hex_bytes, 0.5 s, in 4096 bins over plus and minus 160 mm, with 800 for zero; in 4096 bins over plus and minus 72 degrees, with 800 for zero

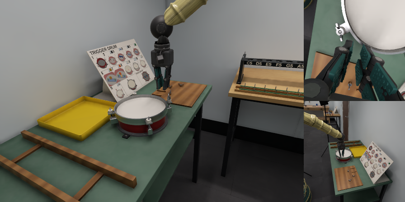R 32 289 752, -1 100 0, -90 0 43, 17. Base. Camera 417, -3 44 90, 100 6 0

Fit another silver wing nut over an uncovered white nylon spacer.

2959217DC7F97F27C6C91800800800
